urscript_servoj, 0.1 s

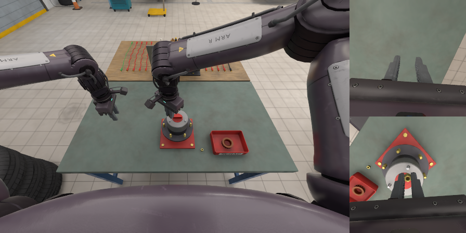R joints 118 4 -119 94 -62 26 -141, 458 24 227, 0 -1 -100, 64 77 -1, 12. L joints 116 52 -126 103 -72 11 -127, 479 289 192, 0 0 -100, -100 -9 0, 30. Torso joints 786. Base. Head 0 55. Camera 128 4 686, 57 0 -82, 0 -100 0
servoj([2.0596, 0.0630, -2.0763, 1.6382, -1.0753, 0.4513, -2.4595]) # right
rq_move(227) # right
servoj([2.0175, 0.9077, -2.1994, 1.7972, -1.2495, 0.1988, -2.2158]) # left
rq_move(185) # left
set_torso([0.786])
set_base([0.000, 0.000, 0.0000])
set_head([-0.0011, 0.9609])

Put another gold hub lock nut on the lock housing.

servoj([2.0613, 0.0515, -2.0919, 1.6390, -1.0458, 0.4520, -2.5567]) # right
rq_move(255) # right
servoj([2.0171, 0.9062, -2.1984, 1.7976, -1.2497, 0.1990, -2.2142]) # left
set_base([0.000, 0.000, 0.0001])
set_head([0.0009, 0.9618])
